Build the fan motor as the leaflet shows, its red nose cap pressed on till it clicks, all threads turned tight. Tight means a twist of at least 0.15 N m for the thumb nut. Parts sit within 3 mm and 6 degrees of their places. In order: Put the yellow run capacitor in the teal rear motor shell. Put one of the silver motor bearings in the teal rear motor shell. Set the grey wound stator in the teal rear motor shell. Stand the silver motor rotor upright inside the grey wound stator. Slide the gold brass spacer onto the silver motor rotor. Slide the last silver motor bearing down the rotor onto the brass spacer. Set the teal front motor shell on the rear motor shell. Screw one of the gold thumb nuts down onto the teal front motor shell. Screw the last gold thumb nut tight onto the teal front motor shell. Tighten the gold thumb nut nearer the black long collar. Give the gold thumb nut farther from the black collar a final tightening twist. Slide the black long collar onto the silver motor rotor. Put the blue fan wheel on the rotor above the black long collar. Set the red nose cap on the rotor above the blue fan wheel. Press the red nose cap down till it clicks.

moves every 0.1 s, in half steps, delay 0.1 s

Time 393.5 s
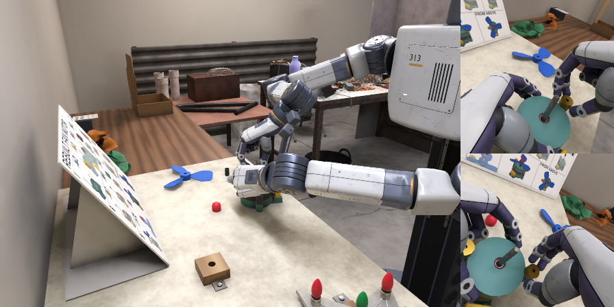C522 R514592461494600500401494510024t516528624i524568626m506564625r490543557l478541551e541556541 L514596446520561576597500474077t515502624i523410626m506410625r490457556l478458550e605567375

Rt499499500r500499506l501499505
R498500501500492500500i500499499r500500504l500500503
R498500501500478500500r500501503l500500503
R498500501500466500500r500500502
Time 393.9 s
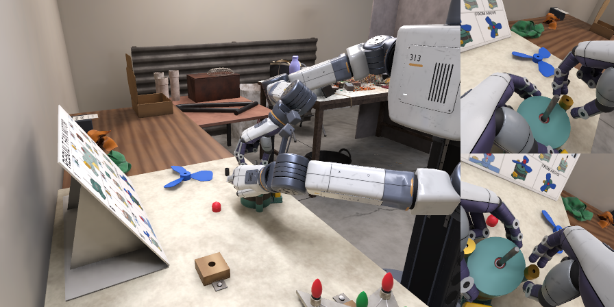C522 R514592461494600500400494506028t515525624i524568625m506568625r490541563l478540557e541555542 L514596446520561576597500474077t515502624i523410626m506410625r490457556l478458550e605567375

R500500500500460500500
R500500500500460500500r500499501l501500501 Lt501477501
R500498500500460500500r500499501
R500498500498462501500
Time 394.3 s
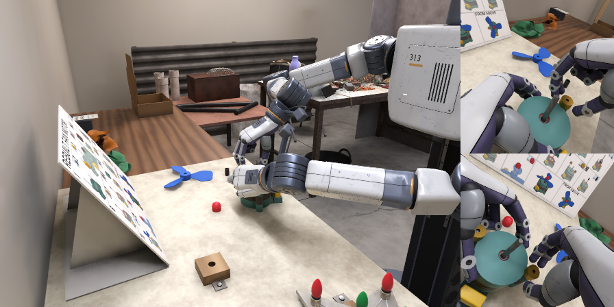C522 R513592461494600499403494477028t515525624i523568625m506568625r490540565l478540558e542554549 L514596446520561576597500474077t515502624i523410626m506410625r490457556l478458550e605567375

R500500500497462500500l500499501e509482538
R500502500499462498500
R498500501500460500500
R498498501500460500500
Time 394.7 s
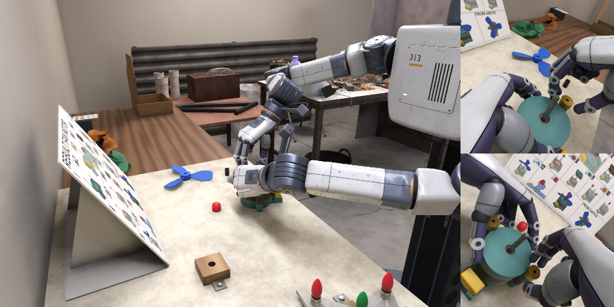C522 R514592460495600497413494451028t515525624i523568625m506568625r490540566l478539559e544550557 L514596446520561576597500474078t515502624i523410626m506410625r490457556l478458550e605567375

R500498500497462500500
R500500500497470500500
R500500500500484500500
R500500500
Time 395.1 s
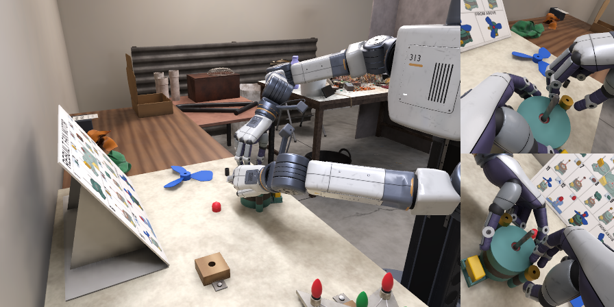C522 R513592461496600495428493431028t515525624i523568625m506568625r490540566l478539559e546548562 L514596446520561576597500474078t515503624i523410626m506410625r490457556l478458550e605567375

hold
Rt500505500i500496500m500495500
hold
Rt500505500i500496500m500495500
Rt500504500i500496500m500495500
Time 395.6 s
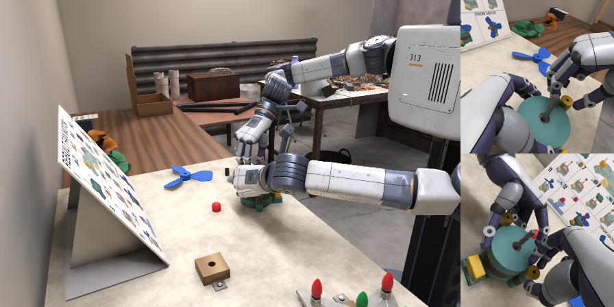C522 R513592460496600495429494430021t515529624i523565625m506565625r490540566l478539559e546548562 L514596446520561576597500474078t515502624i523410626m506410625r490457556l478458550e605567375

Rt500499500i500496500m500495500
Ri500496500m500497500
Rt500506499i500499500m500498499
Rt502517495i499494498m500493496r500501498l501500498
Rt503527491i498489496m500488494r500500497
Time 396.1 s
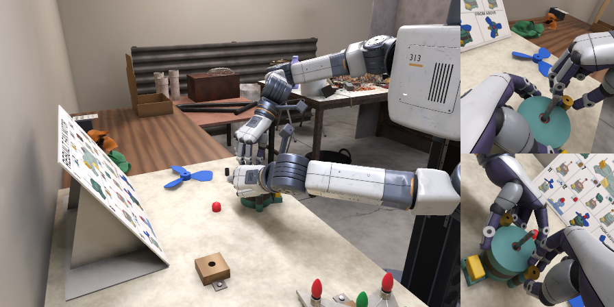C522 R513592460496600495428494430017t515529625i524561626m506561626r490540566l478539559e546548562 L514596446520561576597500474078t515503624i523410626m506410625r490457556l478458550e605567375

Rt503528489i498487495m499487493r500500497l501501497
Ri498487495m499486494r500500497
Rt503527489r500500497l500500498
Rr500500497l500500498
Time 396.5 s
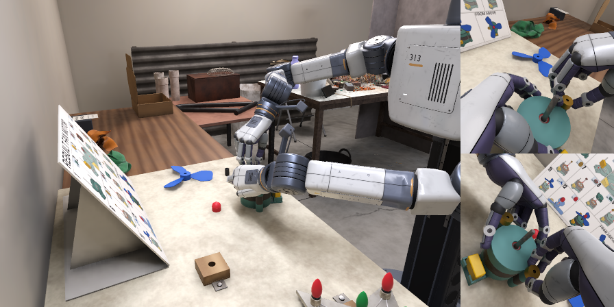C522 R513592461496600495428494430012t515532624i524560625m505559625r490540562l479540556e546548563 L514596446520561576597500474078t515502624i523410626m506410625r490457556l478458550e605567375

Ri497487495r500500497l500500498
hold
Rt504527489r500501497l500501498
hold
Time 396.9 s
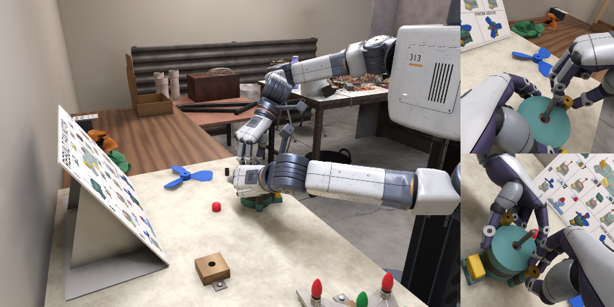C522 R513592461496600495428494430012t514532624i524561625m505559625r490540559l479540554e546548563 L514596446520561576597500474077t515502624i523410626m506410625r490457556l478458550e605567375

R500498500500506500500t504529488i498486495l500501498
R500498500500520500500
R502500499500532500500i497485494m500486493r499501499l500501499
R500500497500536500500
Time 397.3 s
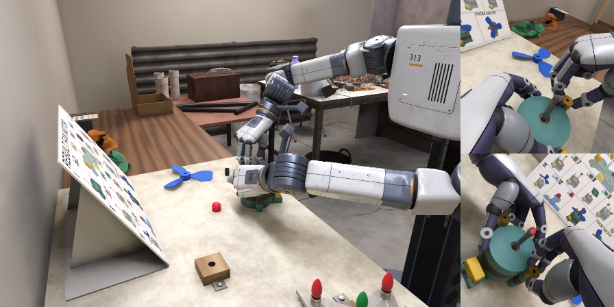C522 R513592461495600496422494438012t513533624i525560625m505559625r490541557l478541551e546549562 L514596446520561576597500474077t515502624i523410626m506410625r490457556l478458550e605567375

R500500500500536500500
R500500500500534500500t508530487r500502499
R500500500500534500500e490504469
R500498500500536500500
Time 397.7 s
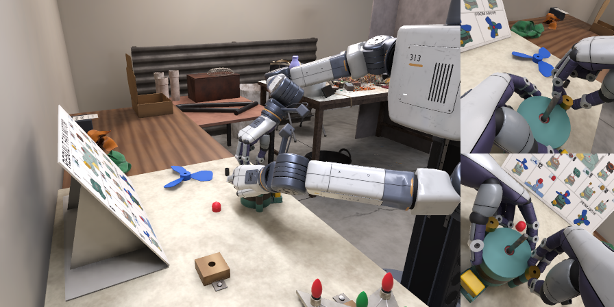C522 R514592460495600497409494459012t510533624i524560625m506559625r490543556l478542551e544552557 L514596446520561576597500474077t515502624i523410626m506410625r490457556l478458550e605567375

R500498500501536502500t511529488
R500500500503536500500
R500500500502530499500t513530487
R500500500500522500500
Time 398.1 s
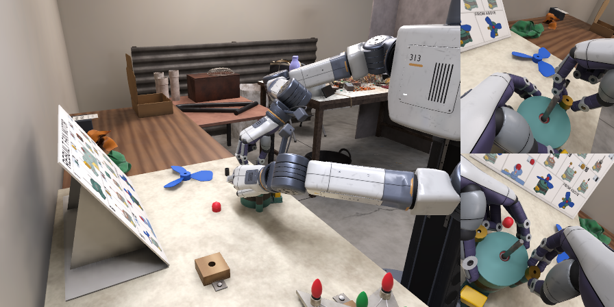C522 R514592460494600499402494484012t510533624i524559625m506560625r490543555l478542551e542553549 L514596446521561576597500474077t515502624i524410626m506410625r490457556l478458550e605567376

R500500500500516500500
R500500500500512500500
R500500500500512500500t514530487
R500498500500512500500
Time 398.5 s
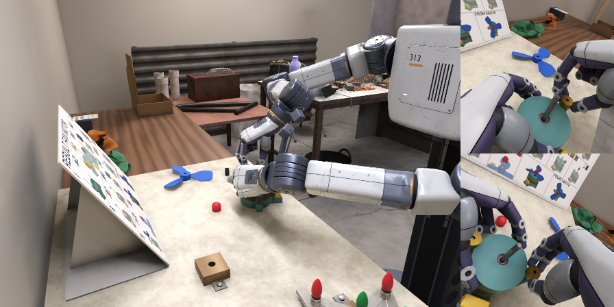C522 R514592460494600499400494496012t510533624i524559625m506560625r490543555l478542551e541555545 L514596446521561576597500474077t515502624i524410626m506410625r490457556l478458550e605567376

R500500500500516500500
R500500500500526500500
R500500500500526500500
R499500498502516499500
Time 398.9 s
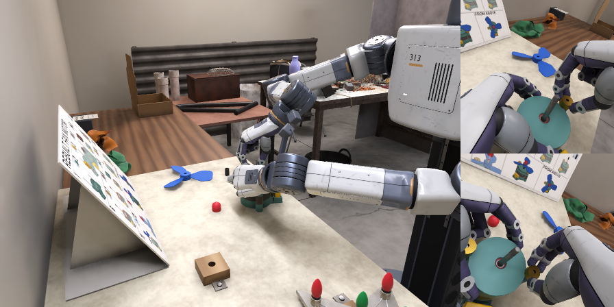C522 R514592460494600500401494509012t511533624i524560625m505559625r490543555l478542551e541556542 L514596446521561576597500474077t515502624i524410626m506410625r490457556l478458550e605567376

hold
Rt514530487
hold
Rt513526489i497487495m500488494
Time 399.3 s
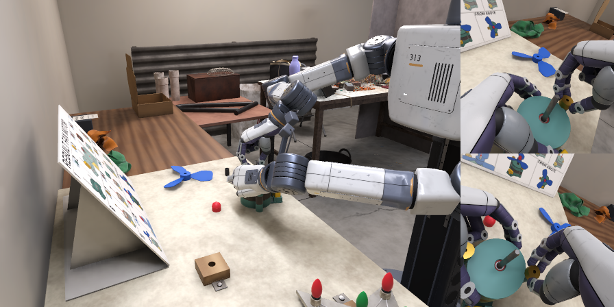C522 R514592460494600501401494513012t512533624i524560625m505559625r490543555l478542551e541556539 L514596446521561576597500474077t515502624i524410626m506410625r490457556l478458550e605567376

Rt505511497i499495498m500495498
Rt499499500i500501500m500501500
Rt499498500i500503500m500503500
Rt500496500i500505500m500504500
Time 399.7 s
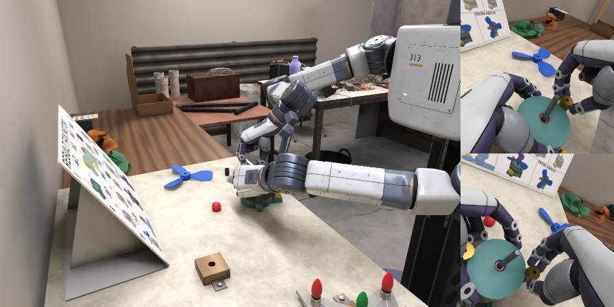C522 R513592460494600501401494513015t511531624i524561625m506561625r490543555l478542551e541556539 L514596446521561576597500474077t515502624i524410626m506410625r490457556l478458550e605567376

Rt502494500i500508500m500507500r500498504l501498502
Rt504495500i500505500l500499502
Rt503498500m501503500r500498507l501498506
Rm501501500r500500504l500500504
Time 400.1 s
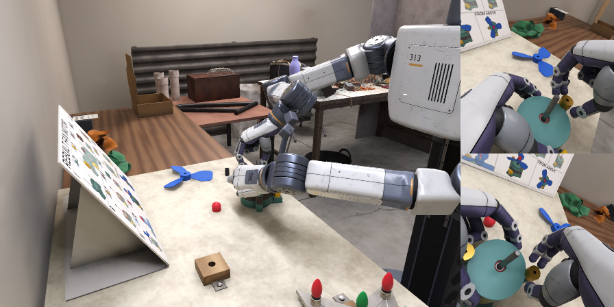C522 R513592460494600501401494514028t514525624i524568625m506568625r490541559l478541553e541556539 L514596446520561576597500474077t515502624i524410626m506410625r490457556l478458550e605567375

R501500502500488500500i500500501r500500504l500499502e499490514
R501500502498474501500l500500502
R501498502498466501500t501500500r500500502
R501500502500464500500r500500502
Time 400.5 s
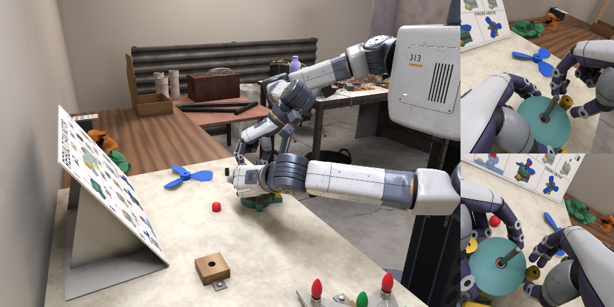C522 R513592460494600500400494501028t514525624i524568626m507568625r490541564l478540557e541555542 L514596446520561576597500474077t515502624i524410626m506410625r490457556l478458550e605567375

R500500500500464500500l501500501
R500500500500464500500r500499501
R501498502500464500500l500500501
R500500503500466500500l500499501 Lt502477501
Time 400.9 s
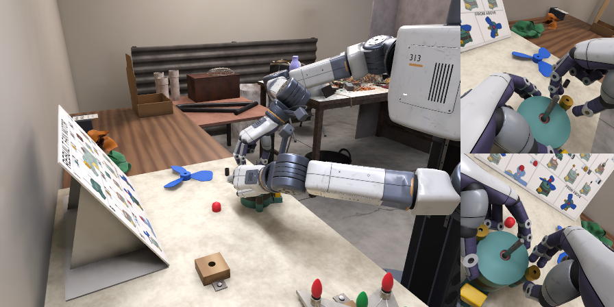C522 R514592460494600499403494475028t515525624i524568626m507568625r490540566l479540559e542553550 L514596446520561576597500474077t515502624i524410626m506410625r490457556l478458550e605567375

R500500503497466500500e509482538
R498500501497464500500
R498498501500464500500
R500500500500466500500
